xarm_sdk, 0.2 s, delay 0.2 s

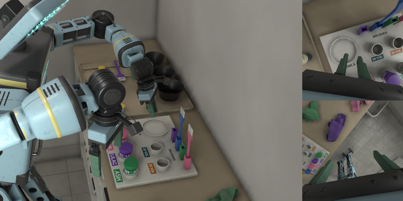R 340 -439 441, 0 0 -100, -42 -91 0, 110. L 510 165 126, 26 -9 -96, -31 -95 0, 25. Base. Camera 369 -1248 1194, 7 81 -58, 100 -6 4
right.set_servo_cartesian([340.3, -438.6, 441.1, 180.0, 0.0, -25.0])
right.set_gripper_position(850)
left.set_servo_cartesian([510.4, 165.1, 126.2, 179.8, -16.0, -18.3])
left.set_gripper_position(194)
base.move(0.0, 0.0, 0.0)

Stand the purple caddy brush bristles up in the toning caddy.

right.set_servo_cartesian([340.4, -438.7, 440.9, 179.9, 0.0, -25.0])
left.set_servo_cartesian([480.3, 257.5, 122.0, 179.9, -2.1, -30.4])
